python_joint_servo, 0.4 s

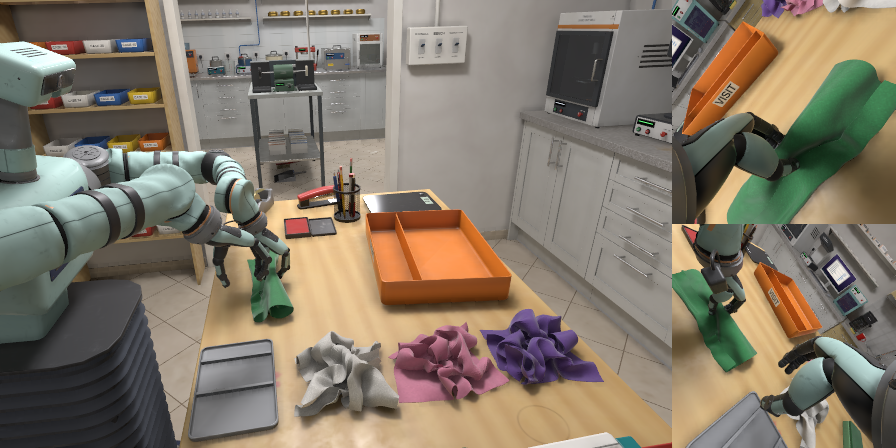R joints 111 87 -87 128 -118 68 -145, 468 -192 1052, 0 0 -100, 94 34 0, 44, tips 13 11 104, 18 68 106, 3 68 105. L joints 88 34 -67 99 95 -109 115, 507 1 934, -21 0 -98, -98 2 21, 7, tips 13 -30 104, 18 -50 104, 4 -49 105. Torso joints 214. Base. Camera 555 -868 1448, 11 90 -41, 99 -13 -3
right.servo_j([1.941, 1.511, -1.527, 2.243, -2.055, 1.182, -2.536])
right.gripper.move(0.044)
right.move_thumb(0.013, 0.011, 0.104)
right.move_index(0.018, 0.068, 0.106)
right.move_middle(0.003, 0.068, 0.105)
left.servo_j([1.537, 0.595, -1.175, 1.727, 1.658, -1.900, 2.006])
left.gripper.move(0.007)
left.move_thumb(0.013, -0.030, 0.104)
left.move_index(0.018, -0.050, 0.104)
left.move_middle(0.004, -0.049, 0.105)
torso.move(0.214)
base.move(0.000, 0.000, 0.000)

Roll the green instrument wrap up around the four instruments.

right.servo_j([1.940, 1.511, -1.528, 2.243, -2.056, 1.181, -2.535])
right.move_middle(0.004, 0.068, 0.106)
left.servo_j([1.554, 0.600, -1.169, 1.724, 1.686, -1.910, 2.007])
left.gripper.move(0.005)
left.move_thumb(0.012, -0.028, 0.105)
left.move_index(0.018, -0.049, 0.106)
left.move_middle(0.004, -0.044, 0.105)
